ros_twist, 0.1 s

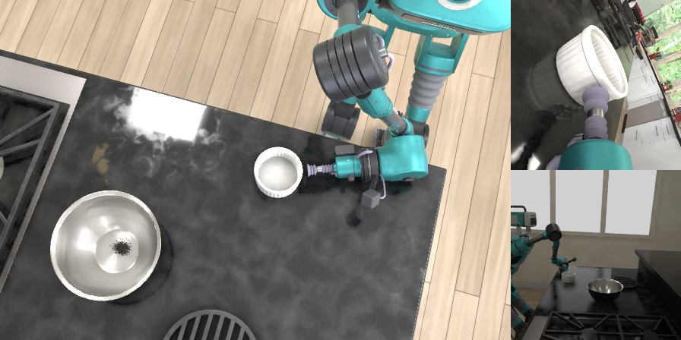R 421 -161 32, 33 -94 -13, -28 -23 93, 40. Camera 734 -176 1060, -27 -7 -96, -27 96 0

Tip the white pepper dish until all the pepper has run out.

twist: {linear: {x: -0.023, y: 0.076, z: 0.142}, angular: {x: 0.40, y: 0.11, z: -0.04}}
gripper: {position: 0.040}
